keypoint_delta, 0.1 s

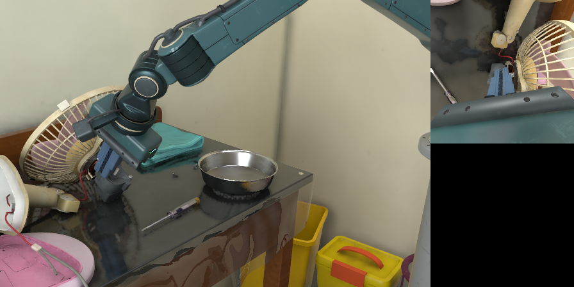R -167 351 809, -40 82 41, -77 -54 34, 5. Camera 426, 1 35 94, 100 -4 0

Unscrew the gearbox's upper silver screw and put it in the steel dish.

R499500501496503489503497509
